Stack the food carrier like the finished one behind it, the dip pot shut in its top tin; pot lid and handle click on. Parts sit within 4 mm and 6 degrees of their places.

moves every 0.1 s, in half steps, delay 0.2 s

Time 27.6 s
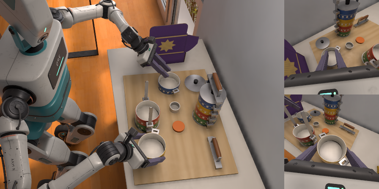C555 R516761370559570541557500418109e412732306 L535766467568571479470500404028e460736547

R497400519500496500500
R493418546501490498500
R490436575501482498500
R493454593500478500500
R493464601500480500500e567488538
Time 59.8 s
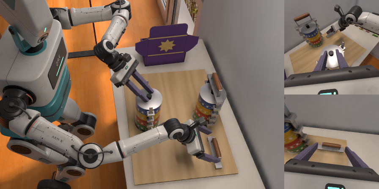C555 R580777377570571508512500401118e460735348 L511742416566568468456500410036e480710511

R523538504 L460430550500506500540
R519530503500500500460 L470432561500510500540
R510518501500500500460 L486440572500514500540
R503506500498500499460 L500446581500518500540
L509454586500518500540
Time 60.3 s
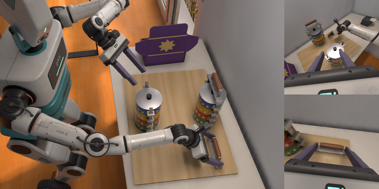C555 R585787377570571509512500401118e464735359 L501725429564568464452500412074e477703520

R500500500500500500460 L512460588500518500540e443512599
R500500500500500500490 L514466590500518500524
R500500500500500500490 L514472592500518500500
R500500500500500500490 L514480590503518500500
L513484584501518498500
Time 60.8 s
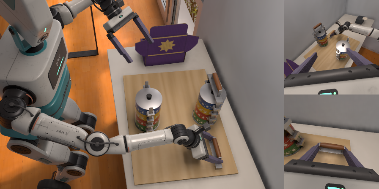C555 R586787377570571508512500401095e464736360 L503714453557567453437499422128e463706547

L510490569500514500500
L507496548500510500500
L504498524
hold
hold
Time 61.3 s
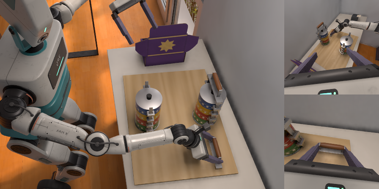C555 R585787377570571508512500401095e464736360 L506710472551567446427500431128e448711562

hold
R499480502
R493458505
R473440517
R453434531
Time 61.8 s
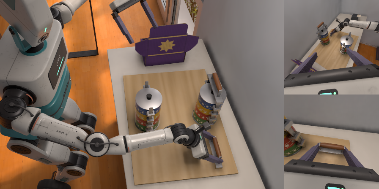C555 R585784378570571508512500401095e464735359 L506710472551567446427500431128e448711562

R439432538e480500446
R435432540e482502459
R434434541e486496467
R433436543e489488473
R431438542
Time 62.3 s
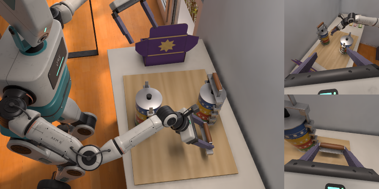C555 R571766386571570508512500401095e459735346 L506710472551567446427500431128e448711562

R430440540
R427442540
R427442540
R426442542
R424444541
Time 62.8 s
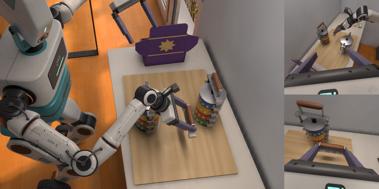C555 R552750397571570508512500401095e457731340 L506710472551567446427500431128e448711562

R424446541500502500500
R423446542
R421446544
R421448541
R423452539e511442512
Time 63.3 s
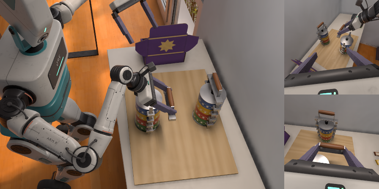C555 R531735408571570507511500401095e459725341 L506710472551567446427500431128e448711562

R428460536e503420503
R450488526e497440495
R473516514e493472489
R491520505e495490493
hold
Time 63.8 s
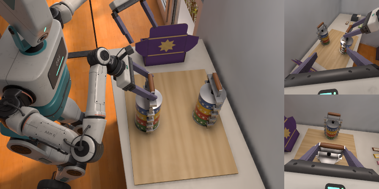C555 R514728416571570507511499401095e460711343 L506710472551567446427500431128e448711562

hold
hold
R499502502
R499506502
R499512502
R500518500
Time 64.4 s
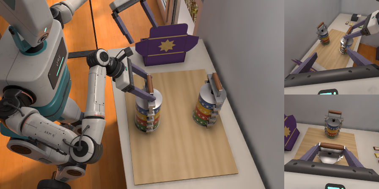C555 R513729417571570508511500401095e460710342 L506710472551567446427500431128e448711562

R500520500
R500520500500500503500
R498522499
R498528499499500504500
R498534499499500507500
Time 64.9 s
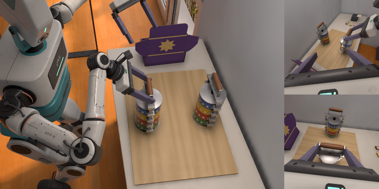C555 R513734417570571508511500401095e459712341 L506710472551567446427500431128e448711562

R498544499498500509500
R498544499
hold
hold
hold
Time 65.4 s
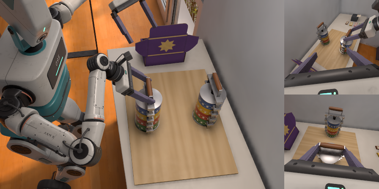C555 R513735417571570508511500401095e459713341 L505710472551567446427500431128e448711562

R500532500498500509500
R500520500499500507500
R500506500499500504500
R500496500
R500494500499500502500
hold
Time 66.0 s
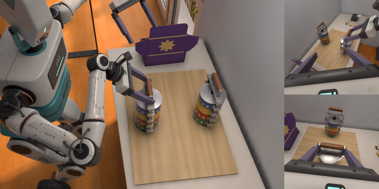C555 R513735417571570508511500401095e459713341 L506710472551567446427500431128e448711562

hold
hold
R498496499
R498500499499500502516
hold
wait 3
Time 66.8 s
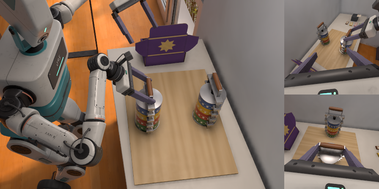C555 R513735417571570508511500401095e459713341 L506710472551567446427500431128e448711562

hold
R497500500
R484486500
R470470496e495476491
R452454486e482444477
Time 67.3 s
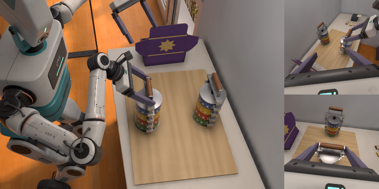C555 R512734417570571507511499401111e460713341 L506710472551567446427500431128e448711562

R438444471500500500517e465422460
R435448450e453440445
R441462430e436458430
R454480417e426484420
R465492414e422506422
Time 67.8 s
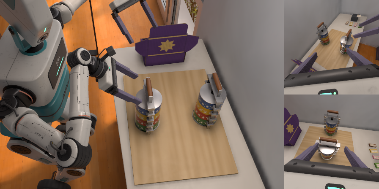C555 R498721408571570508512500401113e453699334 L506710472551567446427500431128e448711562

R477500428e436520439
R486500449
R493502474
hold
hold
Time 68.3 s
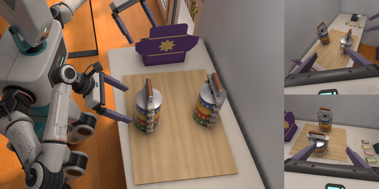C555 R491719390571570508512500401128e435700316 L506710472551567446427500431128e448711562

hold
hold
hold
hold
hold
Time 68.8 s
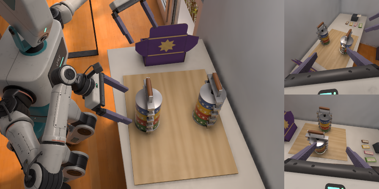C555 R491720390570571508511500401128e434700315 L506710472551567446427500431128e448711562

hold
hold
hold
hold
hold
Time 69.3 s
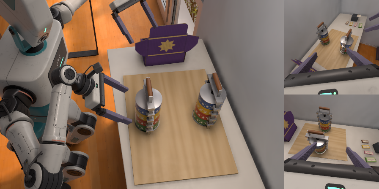C555 R491720390570571508511500401128e434700315 L506710472551567446427500431128e448711562

done
